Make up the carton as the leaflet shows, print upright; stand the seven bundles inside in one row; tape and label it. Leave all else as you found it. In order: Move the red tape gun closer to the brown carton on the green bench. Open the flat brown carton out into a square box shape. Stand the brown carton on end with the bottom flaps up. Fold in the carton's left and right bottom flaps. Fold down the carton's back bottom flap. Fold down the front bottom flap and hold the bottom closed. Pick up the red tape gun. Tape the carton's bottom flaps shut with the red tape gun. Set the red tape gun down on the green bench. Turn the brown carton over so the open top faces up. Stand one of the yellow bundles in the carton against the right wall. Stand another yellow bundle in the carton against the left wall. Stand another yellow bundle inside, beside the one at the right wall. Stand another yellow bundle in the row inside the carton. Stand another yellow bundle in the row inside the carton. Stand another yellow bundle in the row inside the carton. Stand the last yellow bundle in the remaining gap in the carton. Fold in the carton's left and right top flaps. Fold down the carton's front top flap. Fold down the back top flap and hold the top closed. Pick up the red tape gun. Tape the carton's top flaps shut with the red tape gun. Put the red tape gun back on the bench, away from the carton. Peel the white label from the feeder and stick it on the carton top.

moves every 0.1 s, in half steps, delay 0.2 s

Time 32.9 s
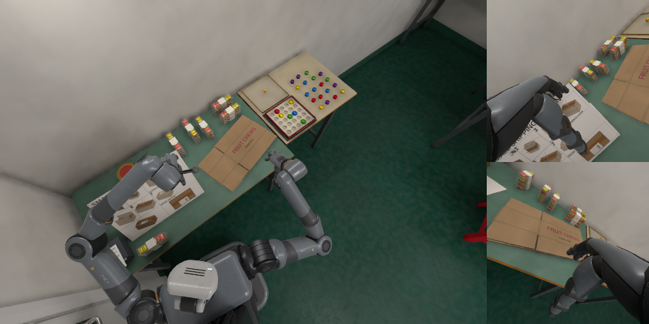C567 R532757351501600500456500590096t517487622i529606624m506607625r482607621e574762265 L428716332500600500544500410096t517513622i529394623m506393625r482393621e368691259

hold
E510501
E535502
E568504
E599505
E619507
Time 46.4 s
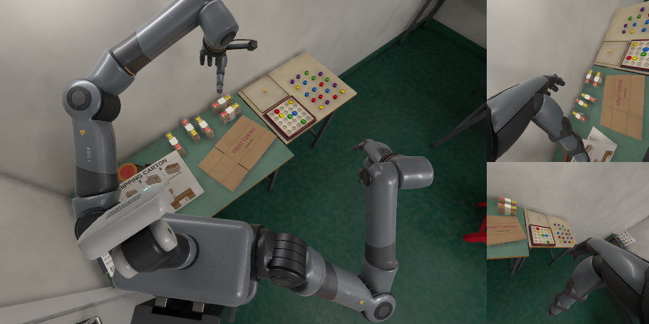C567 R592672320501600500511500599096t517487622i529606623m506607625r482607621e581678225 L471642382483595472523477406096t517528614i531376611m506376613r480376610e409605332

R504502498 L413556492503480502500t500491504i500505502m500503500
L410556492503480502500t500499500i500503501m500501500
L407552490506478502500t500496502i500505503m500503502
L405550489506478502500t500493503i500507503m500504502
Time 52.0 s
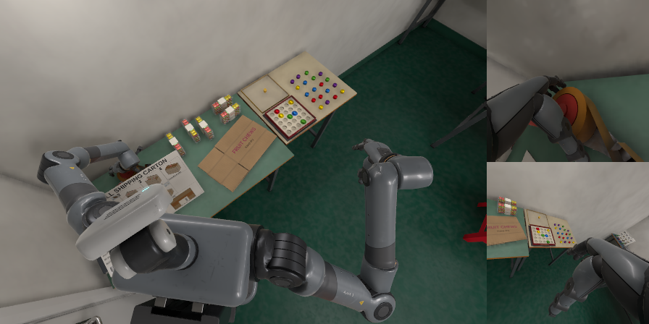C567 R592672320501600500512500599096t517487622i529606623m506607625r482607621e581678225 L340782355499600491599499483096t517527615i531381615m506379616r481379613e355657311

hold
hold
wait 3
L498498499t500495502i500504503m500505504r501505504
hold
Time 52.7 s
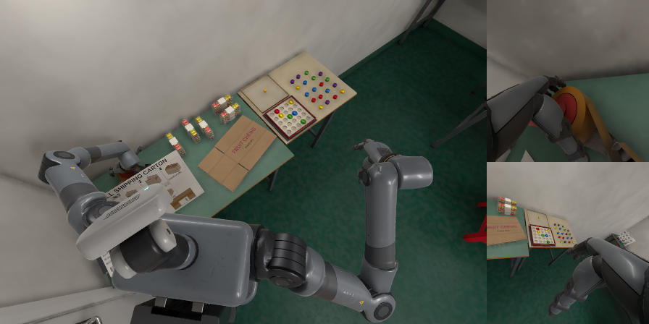C567 R592672320501600500512500599096t517487622i529606623m506607625r482607621e581678225 L340782355499600491599499483096t517527615i531381615m506379616r481379613e356657312

L500500500t500495501m500506503r501505504
Lt500496501i499504503m500507503r501506504
Lt500496501i500504503m500506503r501507503
Lt500496503i499505503r501507503
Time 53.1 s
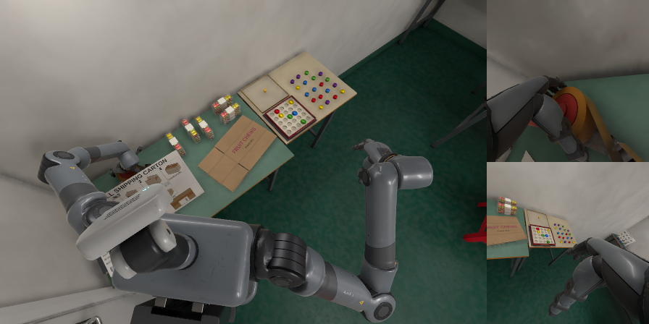C567 R592672320501600500512500599096t517487622i529606623m506607625r482607621e581678225 L339782355499600492599499483096t517522617i530384617m506384620r481384616e355657312

Li499506503m500504502r501506502
Lt500497502i500501500m500505502
Lt500494503r500503501
Lt500497501i500501500m500499500
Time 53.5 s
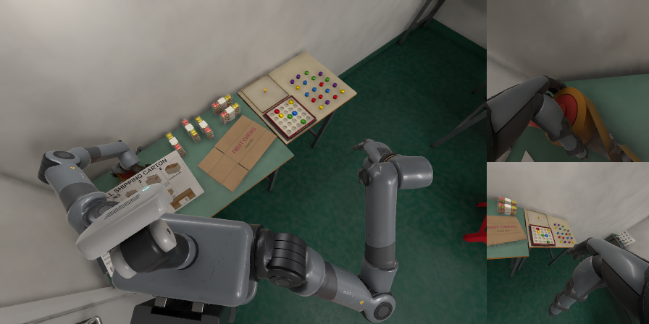C567 R592672320501600500511500599096t517487622i529606623m506607625r482607621e581678225 L339782355499600492599499483096t517518620i530389621m506391623r482393620e356657312

Lt500484504i499508503m500503500
Lt500470505i499516505m500509501r500501500
Lt501460504i499522506m500514502
Li499521505m500514502
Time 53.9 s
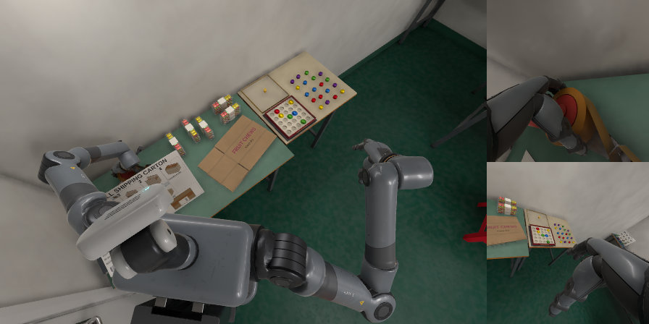C567 R592672320501600500512500599096t517487622i529606623m506607625r482607621e581678225 L340782355499600492599499483096t517513621i529391621m506391623r482395621e356657312

Lt502465503i499520505m500515502
Li499520505
Li499520505
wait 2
L500482500
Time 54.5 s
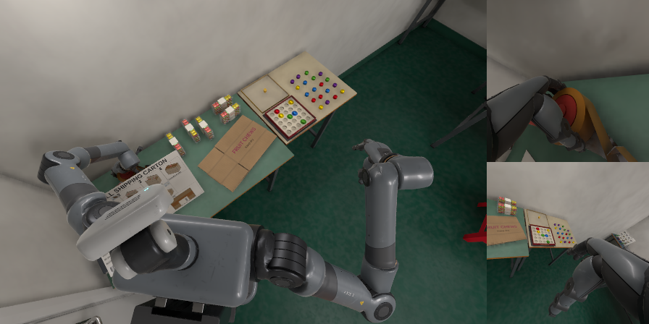C567 R592672320501600500512500599096t517487622i529606623m506607625r482607621e581678225 L340782355499600492599499483096t515510622i529392622m506391624r482395621e355657311

L500458500t504466503i499522505m500517502
L500430500
L500408497
L501396498
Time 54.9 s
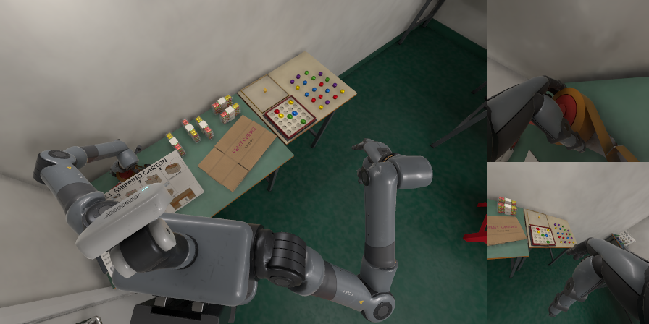C567 R592672320501600499512500599096t517487622i529606623m506607625r482607621e581678225 L340778356500600492599499483096t516510622i529391622m506390624r482395621e354653310

L501394498
L501396498
L500396500
L502398501
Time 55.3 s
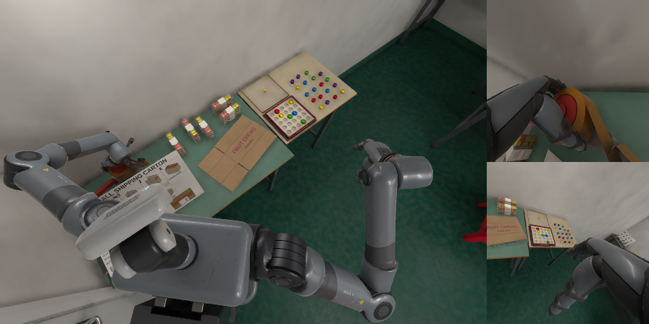C567 R592672320501600500512500599096t517487622i529606623m506607625r482607621e581678225 L339757355499600492599500483096t517510622i529392622m506391624r482395621e348639302

L501396498
L501394498
L502396497
L509398494
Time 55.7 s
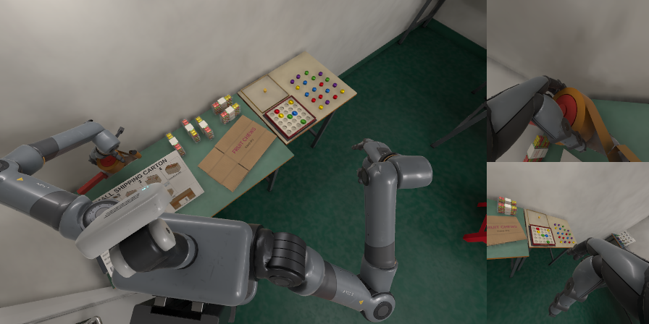C567 R592672320501600499512500599096t517487622i529606623m506607625r482607621e581678225 L339735356499600492598500483096t517510622i529392622m506391624r482395621e344628290

L518400488
L535408478
L550416467
L561428460
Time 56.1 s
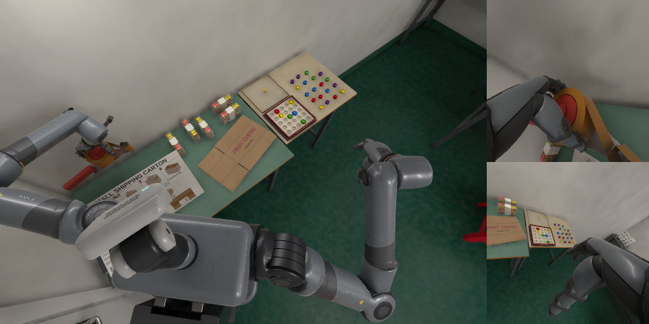C567 R592672320501600500512500599096t517487622i529606623m506607625r482607621e581678225 L341713354499600492599500483096t517510622i529392622m506391624r482395621e343622278

L563440459
L540464475
hold
L502500501
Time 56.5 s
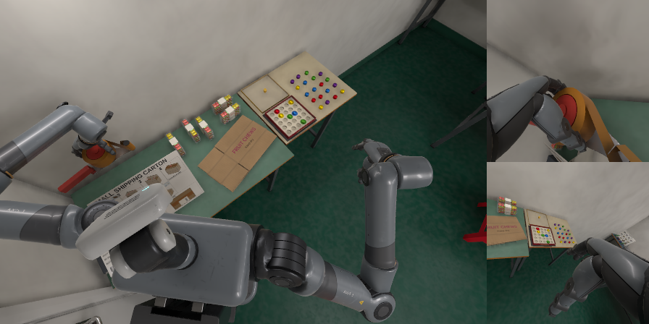C567 R592672320501600500512500599096t517487622i529606623m506607625r482607621e581678225 L351698347499600492599500483096t517510622i529392622m506391624r482395621e343619269

hold
hold
Lt502467503i499521505 B500500496
B500500487
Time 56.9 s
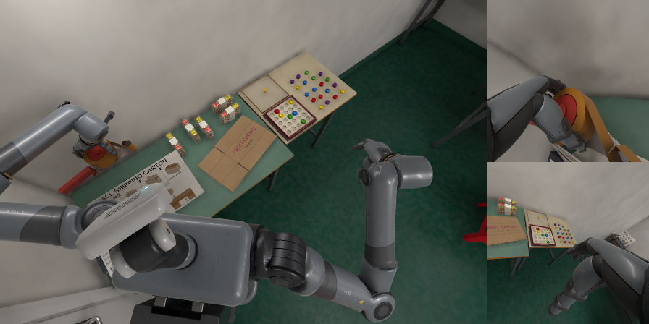C567 R592672320501600499511500599096t517487622i529606623m506607625r482607621e581678225 L355696345499600492599500483096t517510622i529392622m506391624r482395621e343618268

B500500475
L503496502 B500500465
R503502499 L503496502497502501500 B500500457
R504502498 B500500449
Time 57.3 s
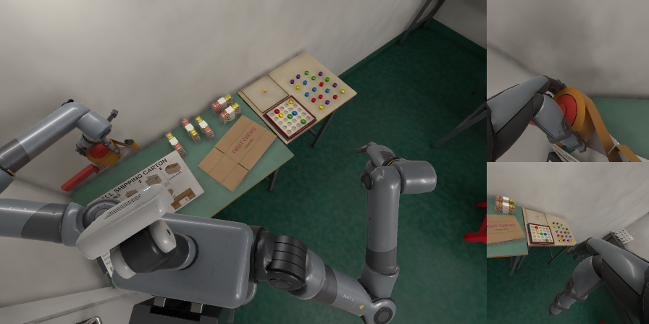C567 R594672316501600500515500599096t517487622i529606623m506607625r482607621e580678221 L358696348499600492598500480096t517510622i529392622m506391624r482395621e344618272

L503498499 B500500442
B500500436
R502500496 L503496499 B499500431
B499500427
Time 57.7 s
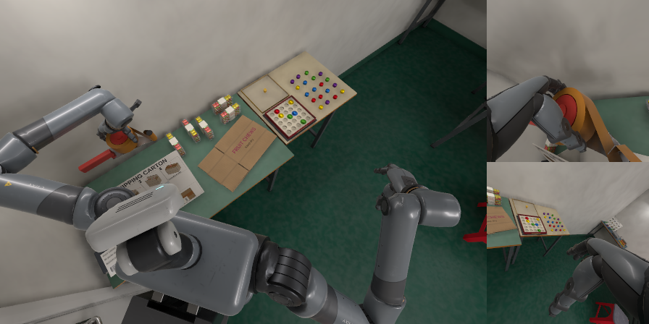C567 R604672296501600499529500596096t517487622i529606623m506607625r482607621e576678204 L376696364497600491593499464096t517510622i529392622m506391624r482395621e350618290

B499500422
B499500418
B499500418
B499500418
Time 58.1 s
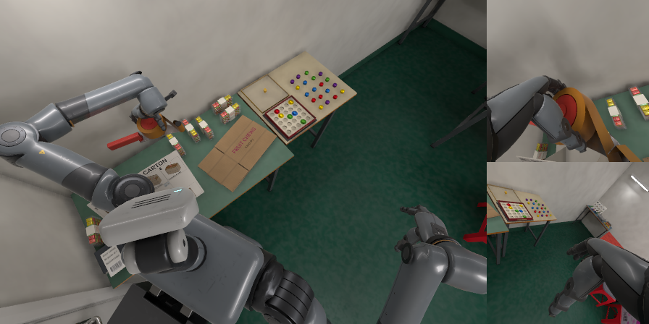C567 R613672263501600499549500587096t517487622i529606623m506607625r482607621e566678180 L405696380495600492584499445096t517510622i529392622m506391624r482395621e364618314

B499500420
B498499423
B498499426
B499499430
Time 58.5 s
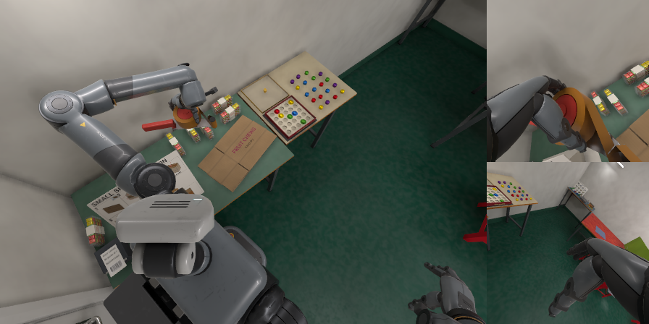C567 R615673226500600499569500572096t517487622i529606623m506607625r482607621e548678157 L442696390493600493568500426096t517510622i529392622m506391624r482395621e386618336

B499499436
B499499443
Lt502468503i499521505m499517502 B499499451
B499499460
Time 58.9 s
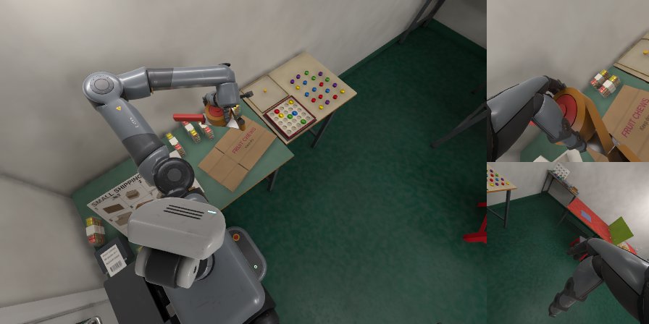C567 R609672194500600499583500556096t517487622i529606623m506607625r482607621e529678141 L474696391492600495550500414096t517510622i529392622m506391624r482395621e408618351

R498498501 L496498499 B499499469
B499499478
B499499487
R501500502 L498496501 B500499496
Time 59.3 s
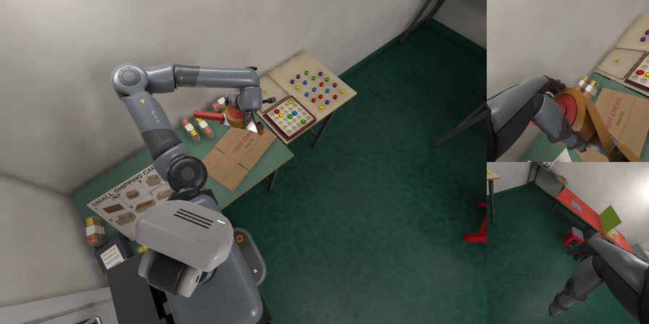C567 R602672176500600499589500545096t517487622i529606623m506607625r482607621e516678134 L493696388492600496539500408096t517510622i529392622m506391624r482395621e422618357

Li499521505m499517502 B504499500
Lt501469503i499521505m499517502 B511499501
L503498501500500500500i499521505m499518502 B518499503
L507500501i499521505m499518501 B524499506
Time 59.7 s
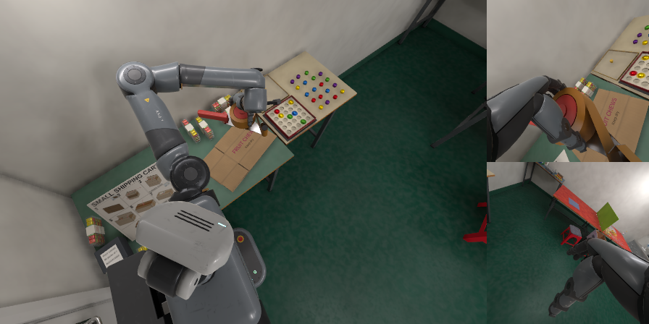C567 R600672173500600499590500543096t517487622i529606623m506607625r482607621e514678132 L496696388492600496537500407096t517510622i529392622m506391624r482395621e425618358

Li499521505m499517501 B530500509
R505502502 Li499521505m499518501 B535500511
Li499521505m499517502 B541500511
Li499521505m499518502 B546501510
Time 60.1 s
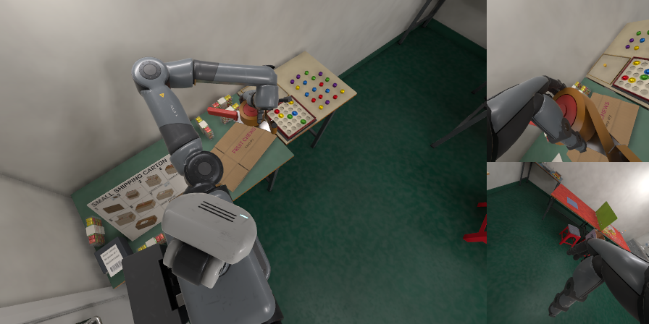C567 R608672175500600499591500541096t517487622i529606623m506607625r482607621e521678136 L508696391492600496535500406096t517510622i529392622m506391624r482395621e436618362

Li499521504m499518501 B551501510
Li499521505m499518501 B556501509
Li499521505m499518501 B560502507
Li499520505m499518502 B563502506
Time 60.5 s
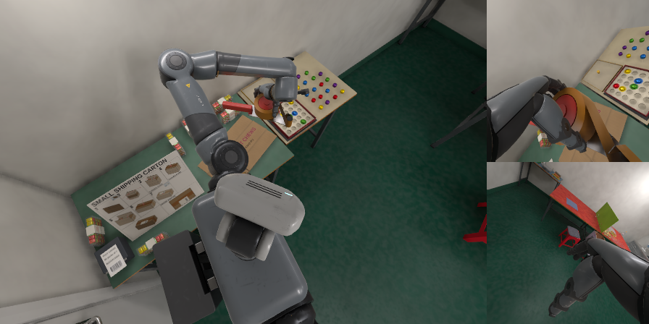C567 R623672183500600499591500542096t517487622i529606623m506607625r482607621e540678144 L522696399492600496536499407096t517510622i529392622m506391624r482395621e453618370

Li499521505m499518502 B566502504
Li499521505m499518501 B568502502
Li499521505m499518501 B571502502
Li499521505m499518501 B571502500
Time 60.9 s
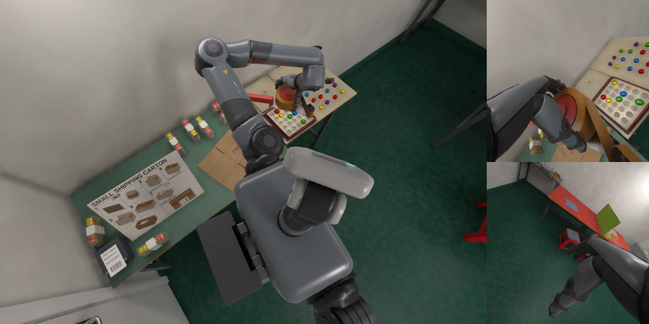C567 R652672197500600499590500543096t517487622i529606623m506607625r482607621e565678156 L548696412492600496537499407096t517510622i529392622m506391624r482395621e477618381

Li499521505m499518501 B574502498
Li499521505m499518502 B573501498
Lt501470503i499521505m499518502 B573501497
L499496498i499521505m499518501 B571501497
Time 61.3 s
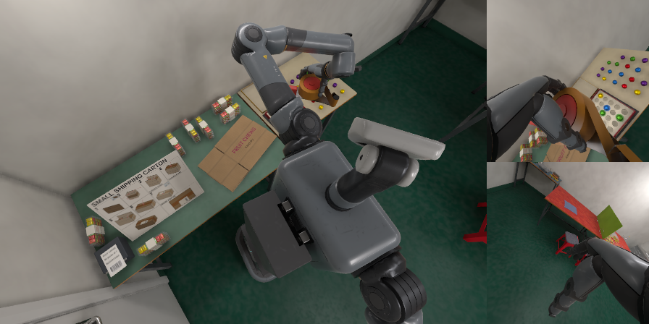C567 R681672212500600499590500543096t517487622i529606623m506607625r482607621e595678170 L575696426492600496537499407096t517510622i529392622m506391624r482395621e504618395

Li499522505m499518501 B571501497
Li499522505m499518501 B569501497
Li499522505m499518502 B566501497
Li499521505m499518502 B563501498
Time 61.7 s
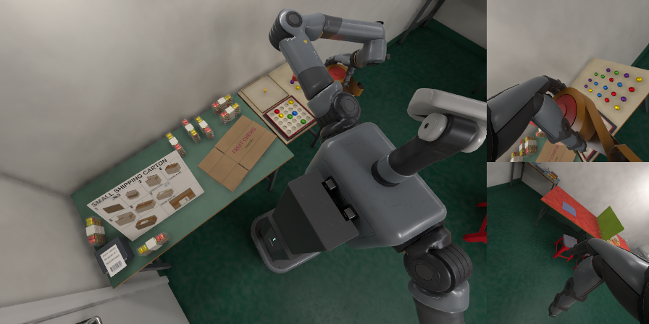C567 R709672225500600499590500543096t517487622i529606623m506607625r482607621e623678184 L604696439492600496537499407096t517510622i529392622m506391624r482395621e533618408

Li499522505m499518501 B559501498
Li499522505m499518501 B555500498
Li499522505m499518501 B551500497
Li499522505m499518502 B546500498
